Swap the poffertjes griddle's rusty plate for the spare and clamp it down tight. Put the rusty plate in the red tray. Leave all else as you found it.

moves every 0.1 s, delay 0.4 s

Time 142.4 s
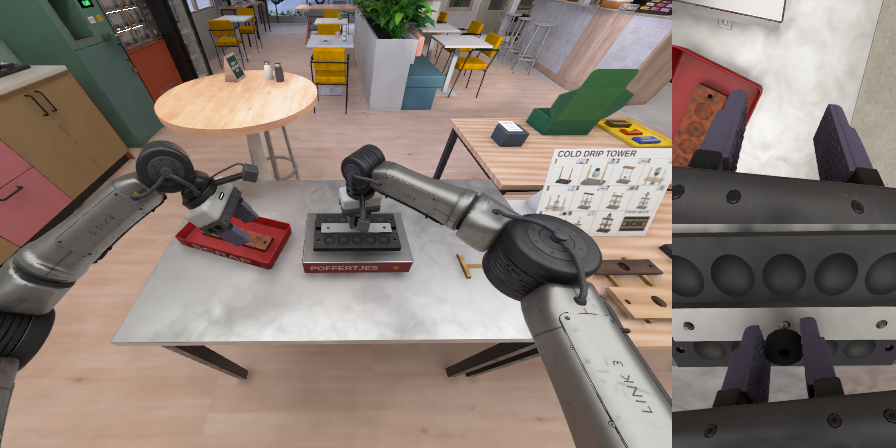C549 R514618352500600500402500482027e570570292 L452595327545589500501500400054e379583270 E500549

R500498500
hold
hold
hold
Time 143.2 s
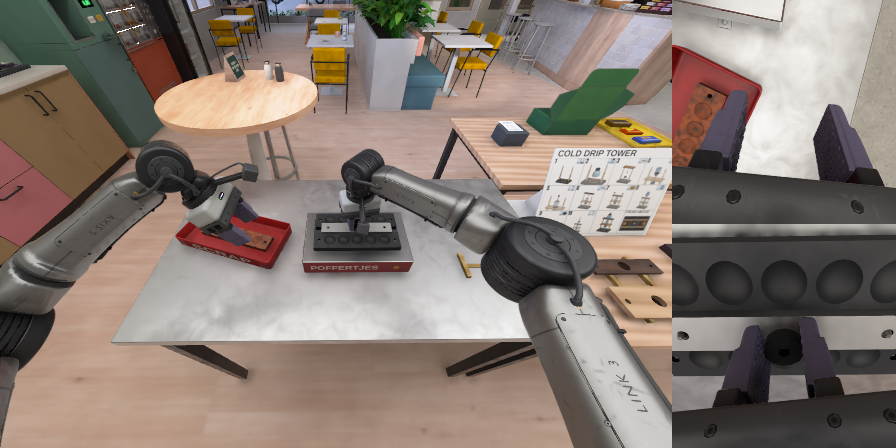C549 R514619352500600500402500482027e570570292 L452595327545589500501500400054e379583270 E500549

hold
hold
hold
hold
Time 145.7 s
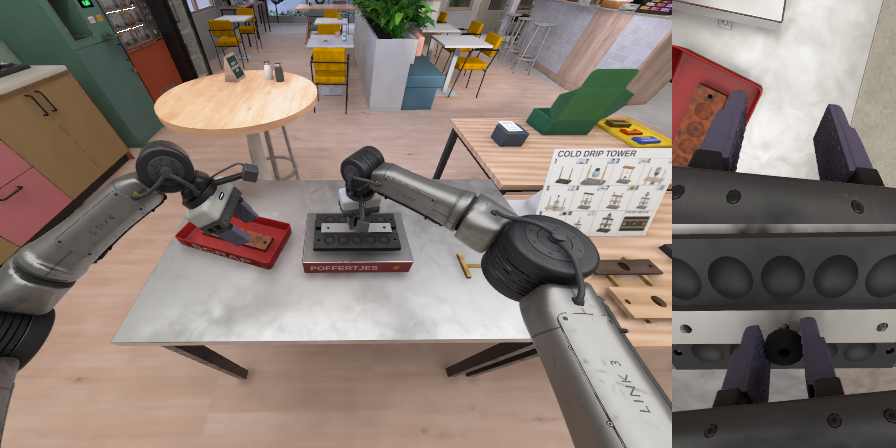C549 R514618352500600500402500482027e570570292 L451595327545589500501500400054e379583270 E500549

hold
R501500500
hold
hold
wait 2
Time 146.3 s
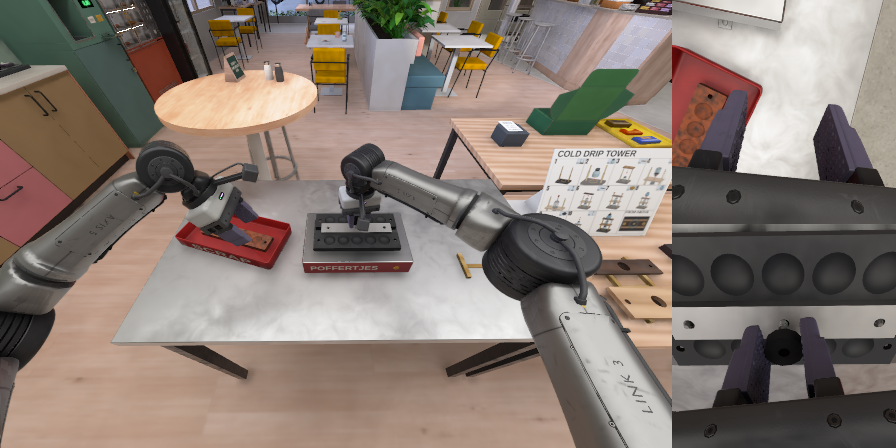C549 R514617352500600500402500482027e570570292 L452595327545589500501500400054e379583270 E500549

R500501499
R500502499
R500504500
R500505500
R500505500
R500505500
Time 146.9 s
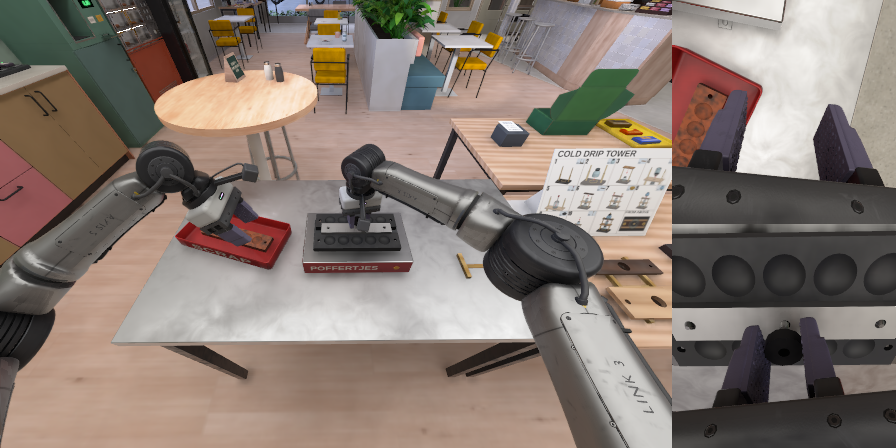C549 R514618352500600500402500482027e570570292 L452595327545589500501500400054e379583270 E500549

R500505500
R500505500
R500503500
hold
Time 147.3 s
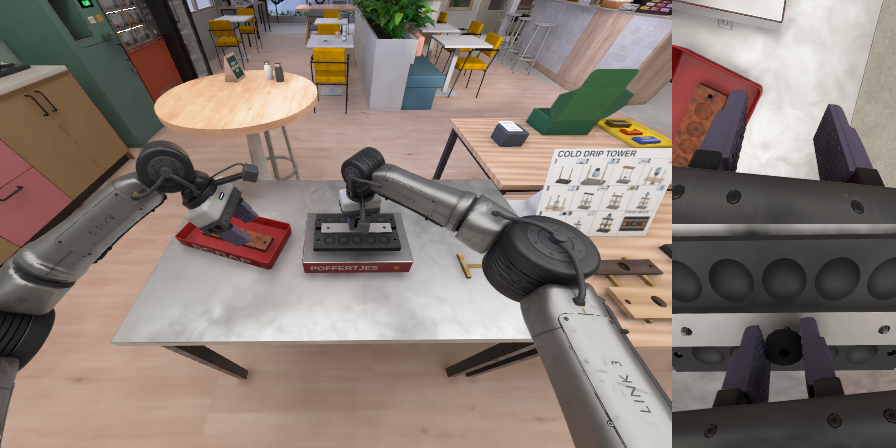C549 R514620352500600500402500482027e570571292 L452595327545589500501500400054e379583270 E500549

R500502500
hold
R500502500500502500500
R500502500500512500500
R500502500500524500500
R500502500500538500500
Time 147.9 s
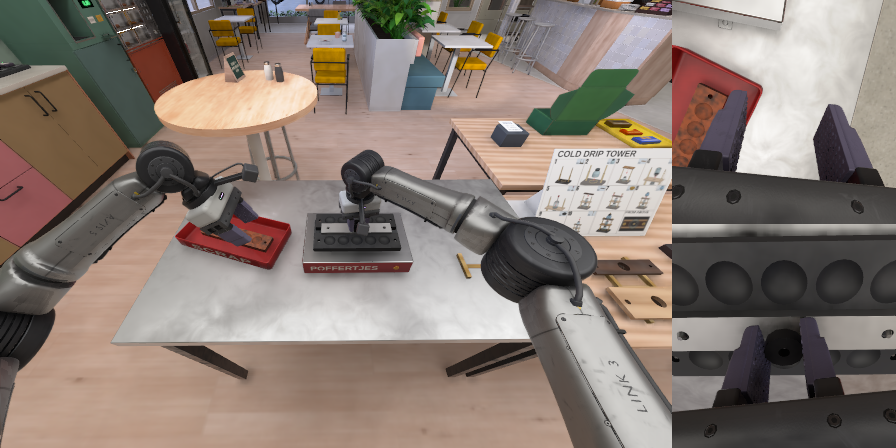C549 R514621352500600500402500482027e570572292 L452595327545589500501500400054e379583270 E500549

R500502500500548500500
R500502500500552500500
R500502500500553500500
R500502500500553500500
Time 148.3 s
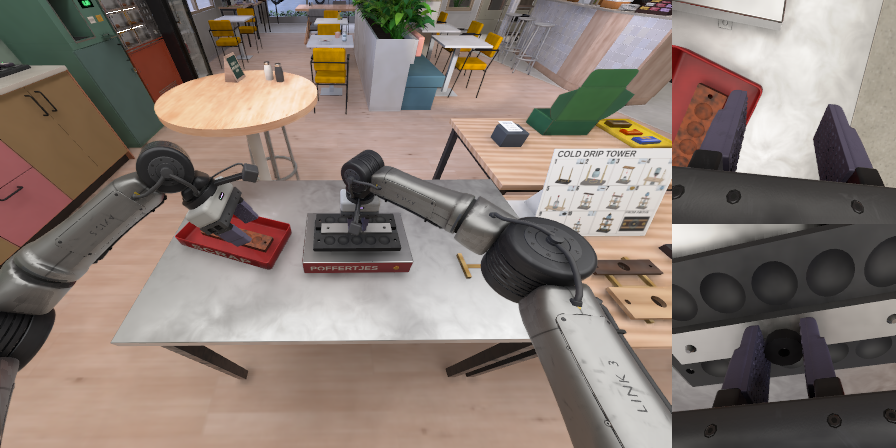C549 R514621352500600500401500516027e570571292 L452595327545589500501500400054e379583270 E500549

R500502500500554500500
R500502500500553500500
R500502500500553500500
R500502500500553500500
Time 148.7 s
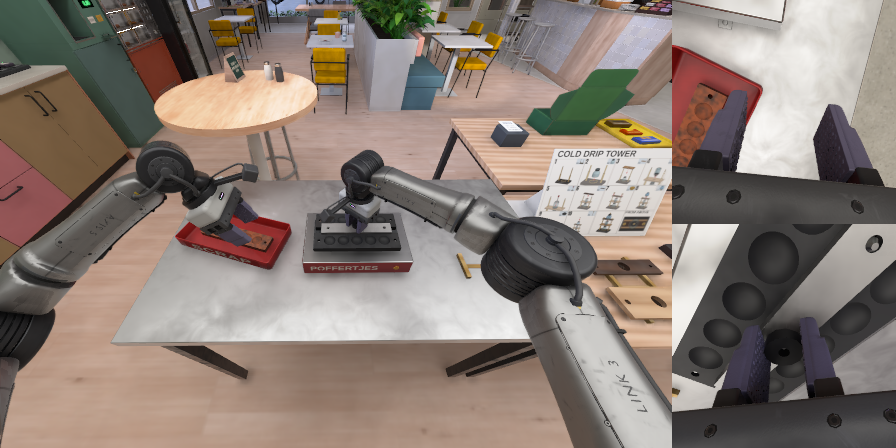C549 R514621352500600500440500580027e570571292 L452595327545589500501500400054e379583270 E500549

R500502500500554500500
R500502500500554500500
R500502500500553501500
R500502500500553501500e501497500 Le500500500
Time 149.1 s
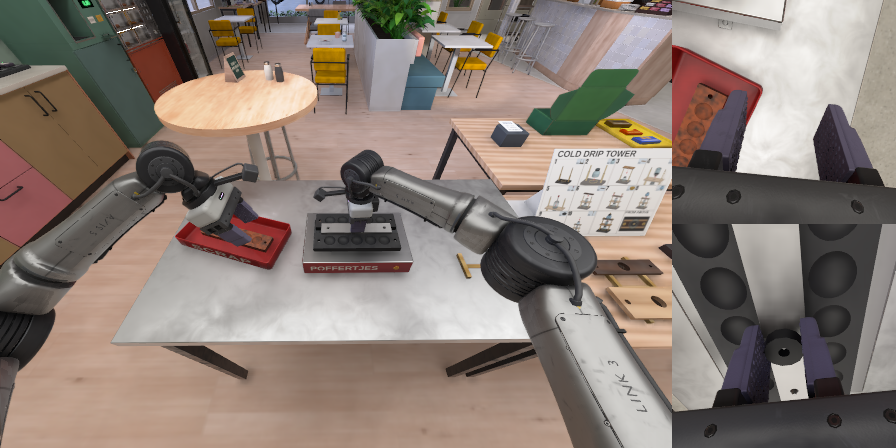C549 R514621352500600500514500599027e570571292 L452595327545589500501500400054e379583270 E500549

R500502500500553500500
R500502499500553500500
R500502499500554500500
R500502499500554500500
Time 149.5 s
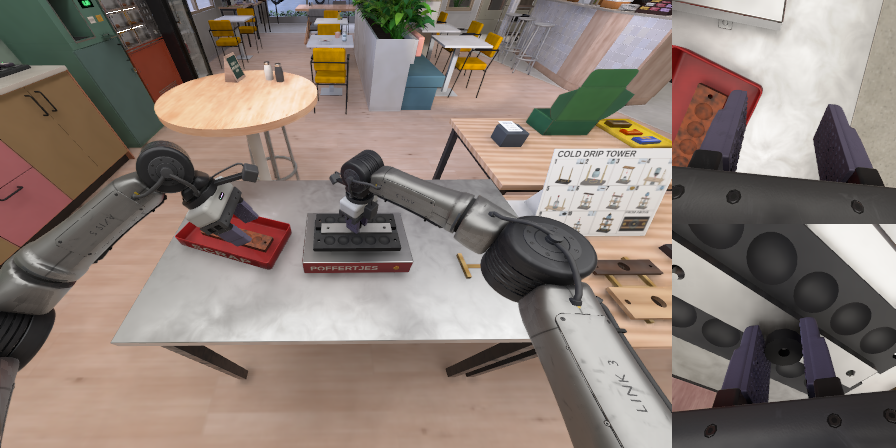C549 R514621352500600500580500560027e569570292 L451595327545589500501500400054e379583270 E500549

R500502499500553500500
R500502499500553500500
R500502499500553500500
R500502499500554500500
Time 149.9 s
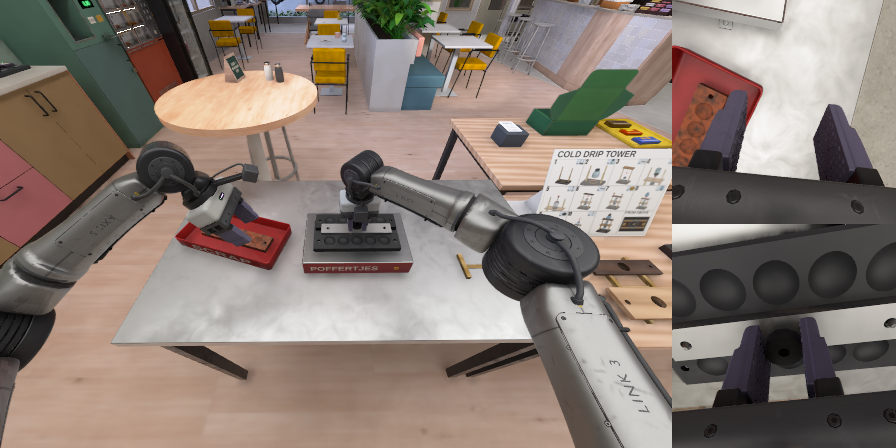C549 R514621352500600500597500475027e569570292 L452595327545589500501500400054e379583270 E500549

R500502499500553500500
R500502500500553500500
R500502500500552500500
R500502500500543500500
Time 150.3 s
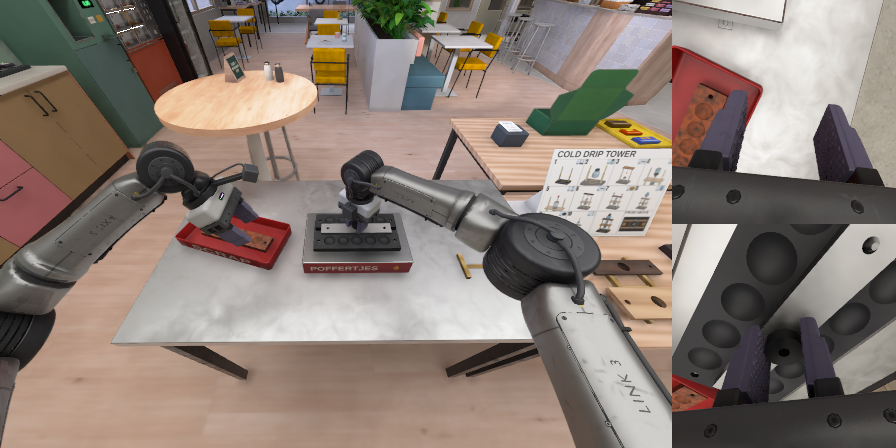C549 R514621352500600500551500414027e569569292 L452595327545589500501500400054e379583270 E500549

R500502500500532500500
R500502500500518500500
R500502500500507500500
hold
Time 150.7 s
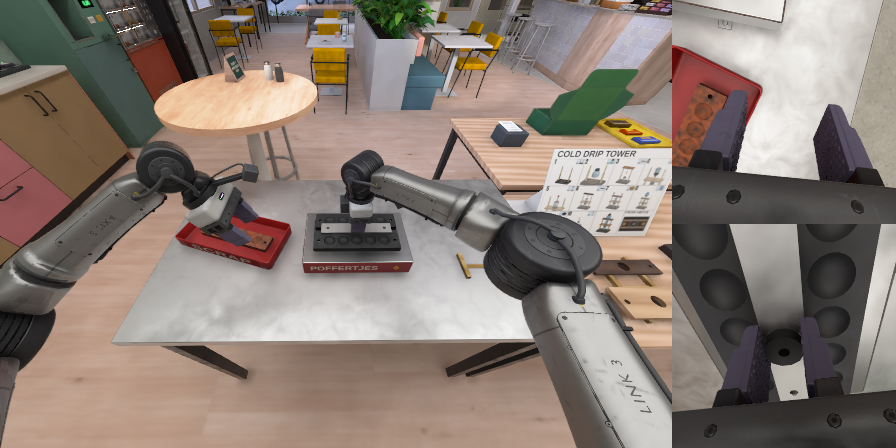C549 R514621352500600500491500400027e569569292 L452595327545589500501500400054e379583270 E500549

hold
R500500500
hold
hold
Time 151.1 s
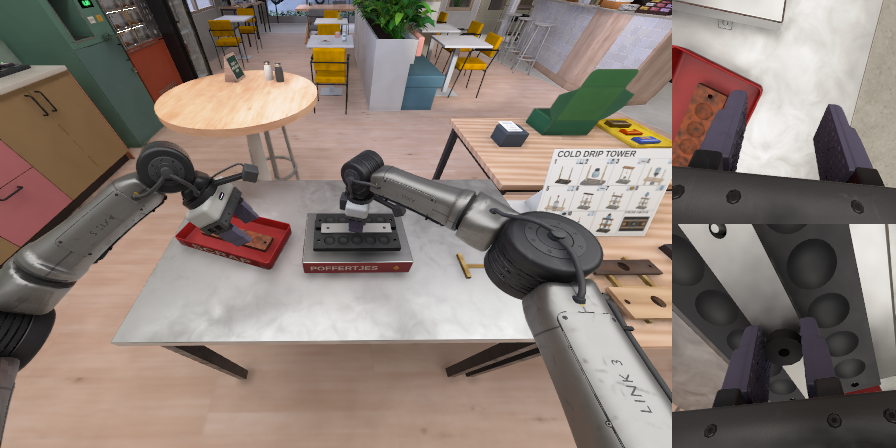C549 R514621352500600500475500403027e569569292 L451595327545589500501500400054e379583270 E500549

hold
R500500500500500500511
R500501500
R500502500
hold
R499501500500499500500
R499500500500490500500
R500500500500478500500
R501499500500463500500
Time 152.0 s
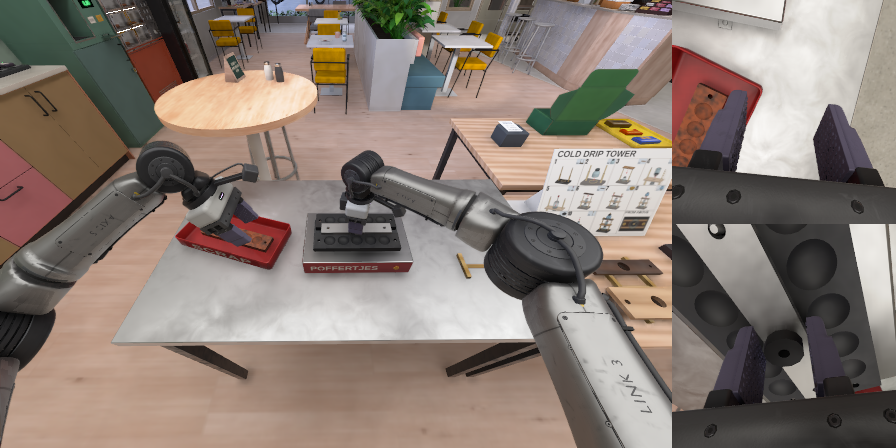C549 R514622352500600500475500403038e569569292 L452595327545589500501500400054e379583270 E500549

R501500500500452500500
R500500500500447500500
R500500500500446500500
R500499500501445500500
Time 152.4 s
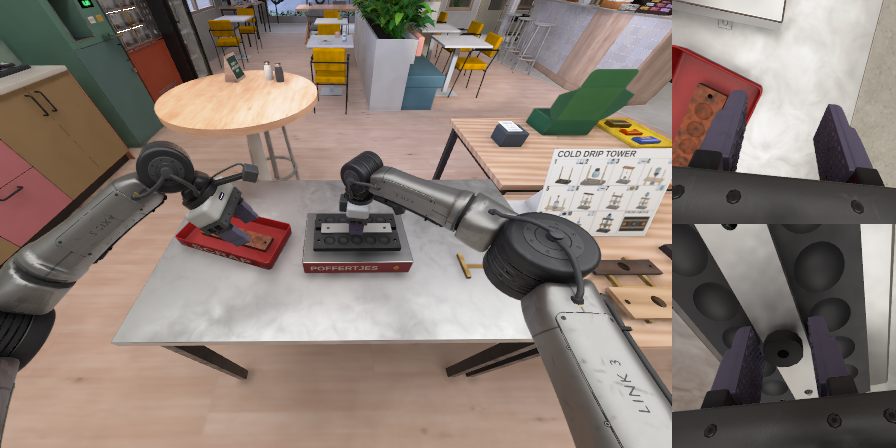C549 R514622352500600500498500400038e569569292 L452595327545589500501500400054e379583270 E500549

R500500500500445500500
R500500500500445500500
R499500500500445500500
R500500500500446500500
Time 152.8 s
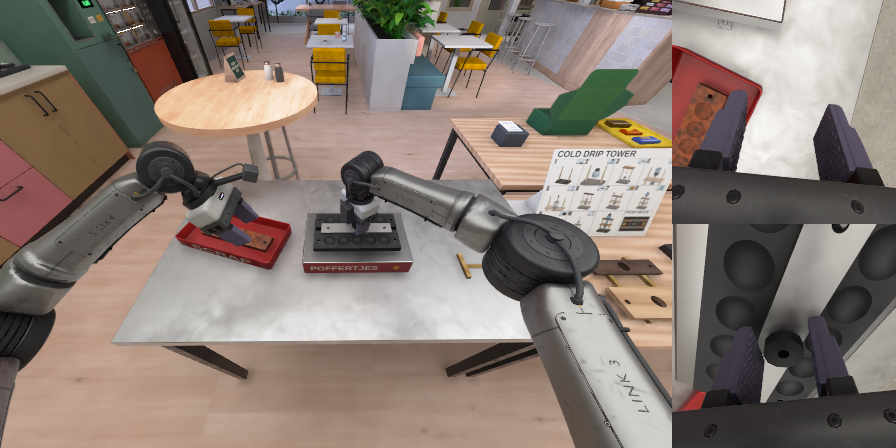C549 R514621352500600500569500428038e570570292 L451595327545589500501500400054e379583270 E500549

R500500500500445500500
R500500500500445500500
R500500500500445500500
R500500500500446500500
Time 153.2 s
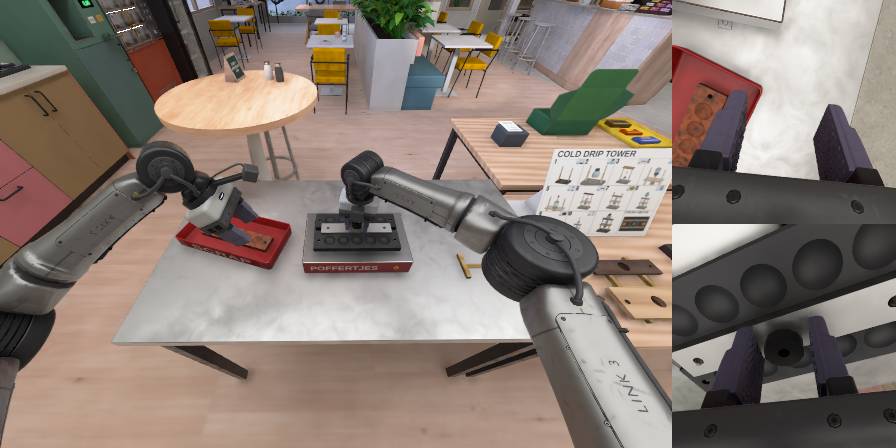C549 R514621352500600500599500512038e569571292 L452595327545589500501500400054e379583270 E500549

R500500500500446500500
R500500500500445500500
R500500500500445500500
R500500500500445500500
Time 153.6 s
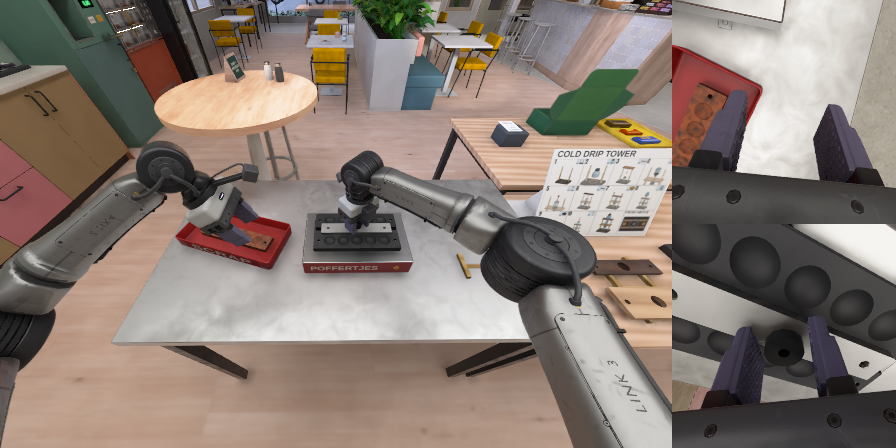C549 R514621352500600500559500580038e570571292 L452595327545589500501500400054e379583270 E500549

R500500500500446500500
R500500500500446500500
R500500500500445500500
R500500500500445500500
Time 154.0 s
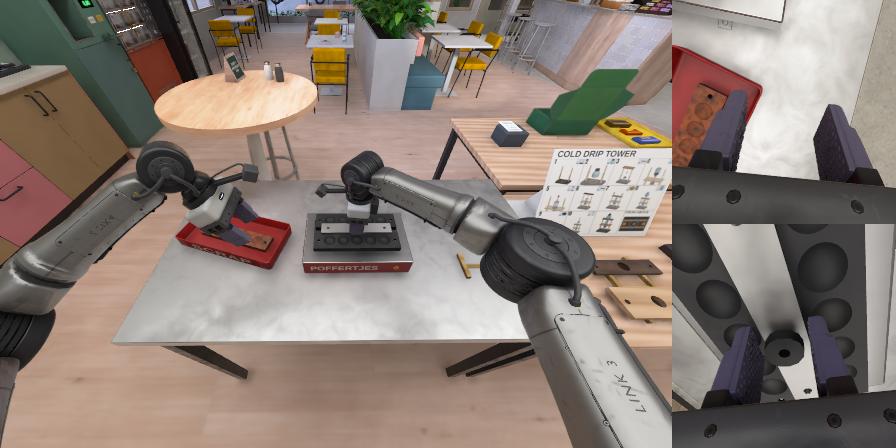C549 R514621352500600500492500600038e570572292 L452595327545589500501500400054e379583270 E500549

R500500500500445500500
R500500500500445500500
R500500500500446500500
R500500500500454500500
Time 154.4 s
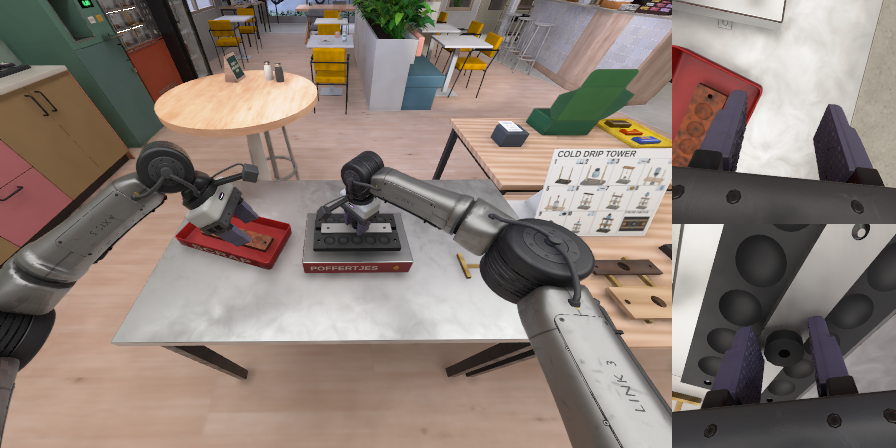C549 R514621352500600500422500562038e570572292 L452595327545589500501500400054e379583270 E500549

R500501500500464500500
R500501500500479499500
R500500500500492499500
hold
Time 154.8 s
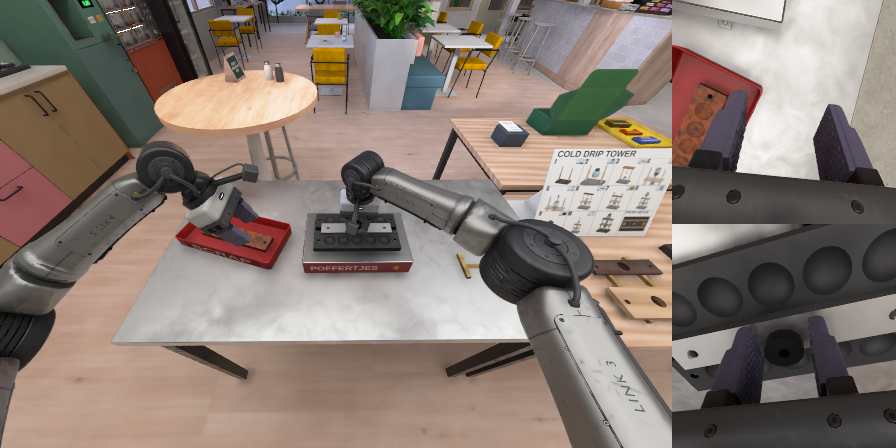C549 R514621352500600500401500487038e570573292 L452595327545589500501500400054e379583270 E500549

hold
R500500500500500500462
hold
hold
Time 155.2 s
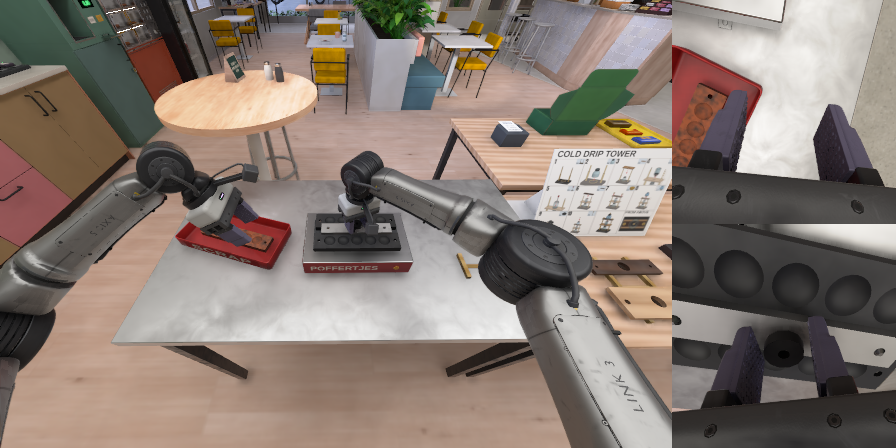C549 R514621352500600500408500462038e570573292 L452595327545589500501500400054e379583270 E500549

hold
hold
hold
hold
hold
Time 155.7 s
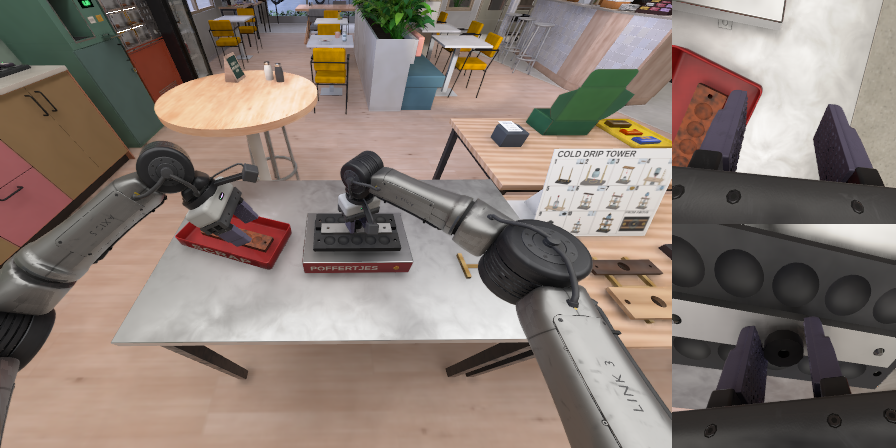C549 R514621352500600500408500462028e570573292 L452595327545589500501500400054e379583270 E500549

R500500500500501500500
R500500500500510500500
R500500500500523500500
R500500500500537500500
R500500500500548500500
R500500500500553500500
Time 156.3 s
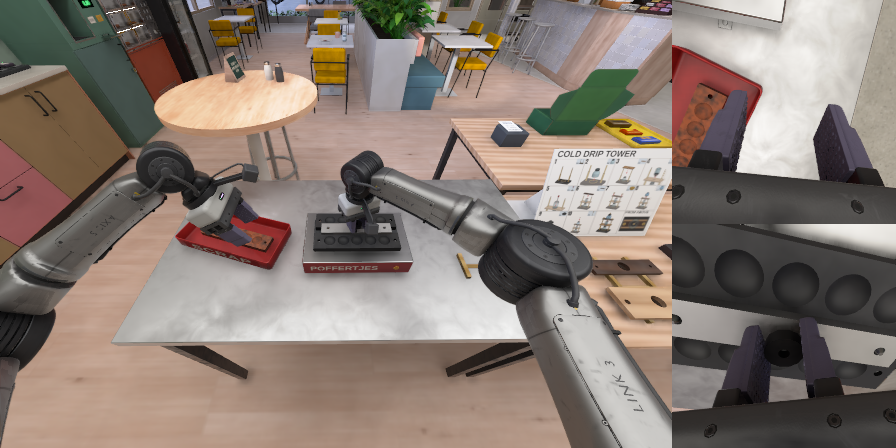C549 R514621352500600500406500467027e570573292 L452595327545589500501500400054e379583270 E500549

R500500500500554501500e501496500 Le500500500
R500500500500555500500
R500500500500555500500
R500500500500554500500
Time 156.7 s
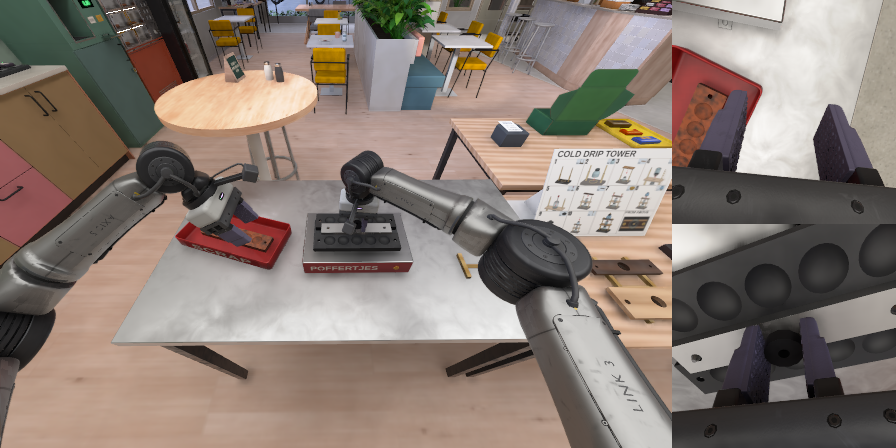C549 R514621352500600500405500532027e570573292 L452595327545589500501500400054e379583270 E500549

R500500500500555500500
R500500500501555500500
R500500500500555500500
R500500500500554500500
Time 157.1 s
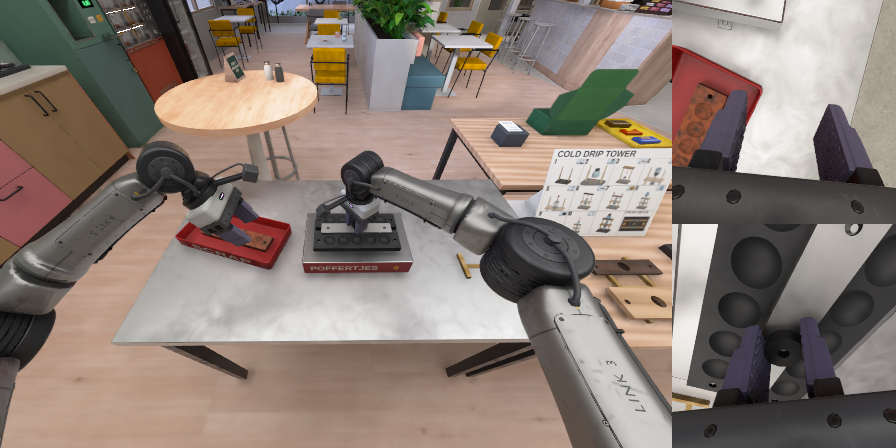C549 R514621352500600500458500591027e569572292 L452595327545589500501500400054e379583270 E500549

R500500500501554500500
R500500500500555500500
R500500500500555500500
R500500500500555500500
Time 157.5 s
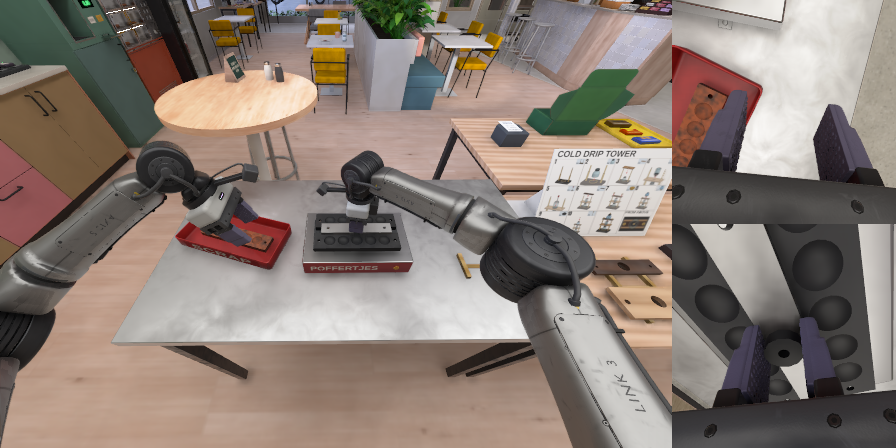C549 R514621352500600500538500593027e570571292 L452595326545589500501500400054e379583270 E500549

R500500500500555500500
R500500500500555499500
R500500500500554499500
R500500500500555500500
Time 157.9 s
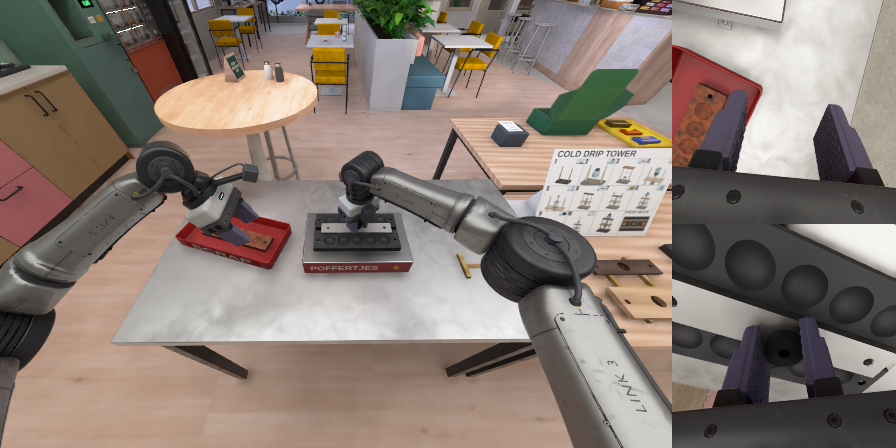C549 R514622352500600500593500536027e570571292 L452595327545589500501500400054e379583270 E500549

R500500500500555500500
R500500500500554499500
R500500500500554500500
R500500500500555500500e498495501
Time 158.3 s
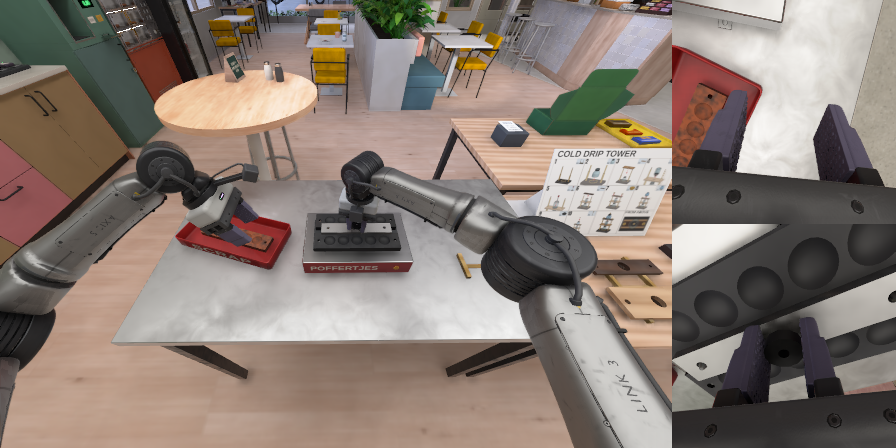C549 R514622352500600500590500456027e570571292 L452595327545589500501500400054e379583270 E500549

R500500500500555500500
R500500500500547500500
R500500500499536500500
R500500500500521500500
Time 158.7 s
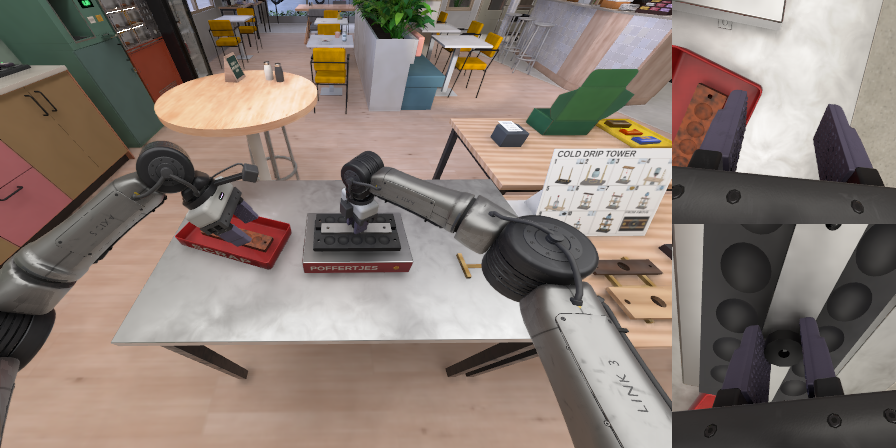C549 R514622352500600500530500404027e569570292 L451595327545589500501500400054e379583270 E500549

R500500500500508500500
hold
hold
R500500500500500500511
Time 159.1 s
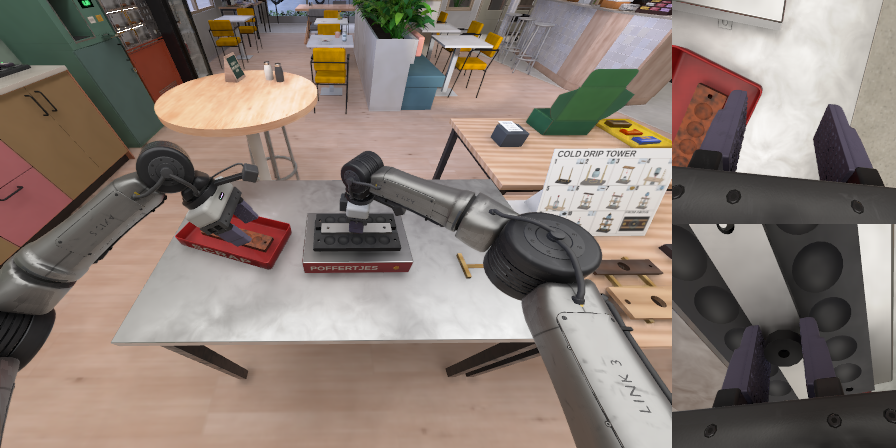C549 R514622352500600500476500403027e569569292 L452595327545589500501500400054e379583270 E500549

hold
hold
hold
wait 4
R500500500500495500500
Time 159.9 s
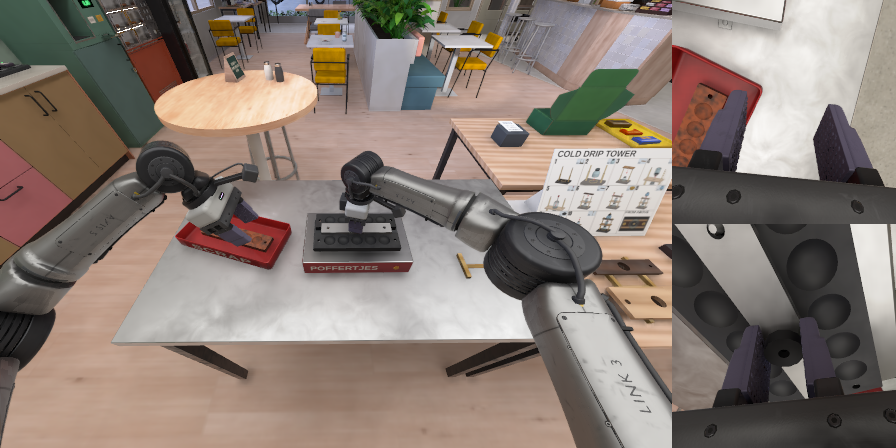C549 R514622352500600500475500403035e569569292 L452595327545589500501500400054e379583270 E500549

R500500500500484500500
R500500500500470500500
R500500500500457500500
R500500500500449500500
